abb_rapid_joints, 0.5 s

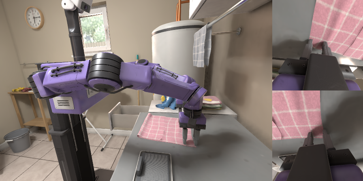R joints 102 17 54 63 -40 -82 -28, 615 -140 867, -2 0 -100, 100 -2 -2, 33. L joints 96 7 63 52 -42 -88 -25, 622 69 867, -2 0 -100, -100 2 2, 33. Torso joints 733. Base. Camera 508 -629 1222, -22 94 -25, 98 21 -6
T_ROB_R: MoveAbsJ [101.7,16.9,54.5,62.8,-39.6,-81.9,-28.3], vmax, fine, tool0;
T_ROB_R: g_MoveTo 32.7;
T_ROB_L: MoveAbsJ [95.6,7.1,62.5,51.8,-41.9,-88.0,-25.4], vmax, fine, tool0;
T_ROB_L: g_MoveTo 33.0;
Set_torso [733.1];
Set_base [0.0,0.0,0.0];

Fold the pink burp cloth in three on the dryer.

T_ROB_R: MoveAbsJ [103.7,18.6,53.8,67.2,-41.2,-80.0,-26.9], vmax, fine, tool0;
T_ROB_L: MoveAbsJ [97.6,9.1,61.8,57.1,-43.2,-85.9,-23.5], vmax, fine, tool0;
